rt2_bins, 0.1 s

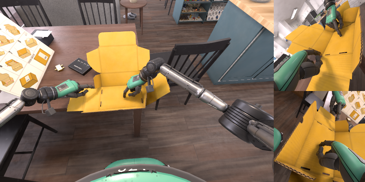R 475 -33 770, -3 -14 -99, 19 97 -14, 0, tips 33 78 95, 29 112 120, 6 40 64, -10 38 58, -22 37 55. L 488 249 779, 24 -25 -94, -61 71 -35, 0, tips 33 -78 95, 30 -112 121, 5 -40 64, -10 -38 58, -22 -38 54. Base. Head -4 50. Camera 111 -5 1324, 57 -5 -82, -7 -100 1

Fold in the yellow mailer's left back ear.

0 128 128 128 128 128 128 255 128 128 128 127 127 129 128 128 128 128 128 128 128 128 128 128 128 128 128 128 128 255 128 128 128 128 128 129 128 128 128 128 128 128 128 128 128 128 128 128 128 128
